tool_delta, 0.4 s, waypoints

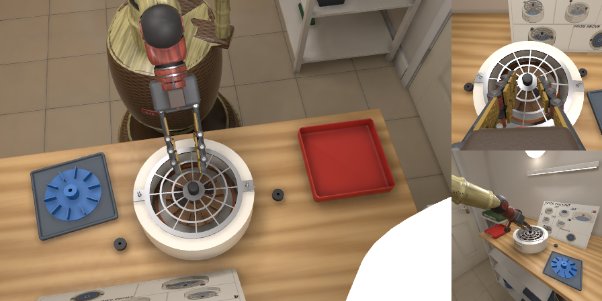R -79 866 431, 16 71 -68, -97 0 -22, 37. Camera 1025, 0 88 47, 100 0 0

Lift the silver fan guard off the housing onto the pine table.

R494503540500500500500
